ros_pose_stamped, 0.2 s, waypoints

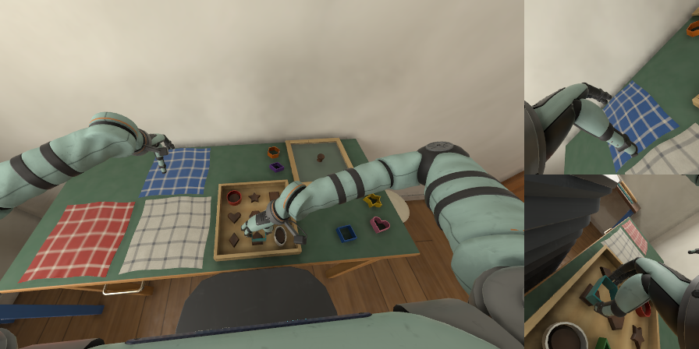R 285 -13 870, 0 0 -100, 2 100 0, 39, tips 13 12 104, 17 64 105, 3 64 105. L 501 252 998, 0 0 -100, -100 0 0, 81, tips 13 10 103, 18 -89 104, 3 -90 105. Base. Head -5 50. Camera 104 -6 1423, 59 -6 -81, -9 -100 1
right_pose: {position: {x: 0.2851, y: -0.0134, z: 0.8704}, orientation: {x: 0.010, y: 1.000, z: -0.002, w: 0.002}}
right_gripper: {position: 0.0393}
right_thumb: {thumb_x: 0.0126, thumb_y: 0.0120, thumb_z: 0.1043}
right_index: {index_x: 0.0172, index_y: 0.0638, index_z: 0.1054}
right_middle: {middle_x: 0.0035, middle_y: 0.0641, middle_z: 0.1053}
left_pose: {position: {x: 0.5009, y: 0.2520, z: 0.9976}, orientation: {x: 0.707, y: -0.707, z: 0.000, w: 0.003}}
left_gripper: {position: 0.0806}
left_thumb: {thumb_x: 0.0127, thumb_y: 0.0104, thumb_z: 0.1033}
left_index: {index_x: 0.0178, index_y: -0.0890, index_z: 0.1043}
left_middle: {middle_x: 0.0034, middle_y: -0.0895, middle_z: 0.1052}
base: {forward: 0.0000, left: 0.0000, turn_left: 0.000}
head: {pan: -0.088, tilt: 0.872}

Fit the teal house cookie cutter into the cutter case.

right_pose: {position: {x: 0.2834, y: -0.0079, z: 0.8672}, orientation: {x: 0.006, y: 1.000, z: -0.002, w: 0.001}}
right_gripper: {position: 0.0243}
right_thumb: {thumb_x: 0.0137, thumb_y: 0.0243, thumb_z: 0.1025}
right_index: {index_x: 0.0170, index_y: 0.0554, index_z: 0.1042}
right_middle: {middle_x: 0.0037, middle_y: 0.0594, middle_z: 0.1042}
left_pose: {position: {x: 0.5009, y: 0.2518, z: 0.9977}, orientation: {x: 0.707, y: -0.707, z: 0.000, w: 0.002}}
base: {forward: 0.0002, left: -0.0001, turn_left: 0.000}
